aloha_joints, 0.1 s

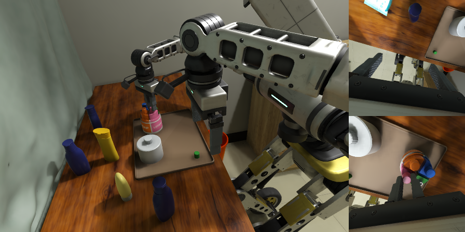R joints 118 50 -111 88 -72 92 5, 479 -289 130, -1 0 -100, 51 -86 0, 19. L joints 142 28 -110 92 -45 97 -122, 386 115 283, 0 0 -100, 0 -100 0, 110. Torso joints 231. Base. Camera 505 464 585, -12 -81 -57, -97 22 -11
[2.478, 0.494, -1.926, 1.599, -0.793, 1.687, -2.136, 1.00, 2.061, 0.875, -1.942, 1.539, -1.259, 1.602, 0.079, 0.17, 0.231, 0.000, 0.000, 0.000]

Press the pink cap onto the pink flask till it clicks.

[2.472, 0.487, -1.928, 1.588, -0.794, 1.689, -2.140, 1.00, 2.026, 0.882, -1.954, 1.548, -1.276, 1.566, 0.079, 0.08, 0.230, 0.000, 0.000, 0.000]
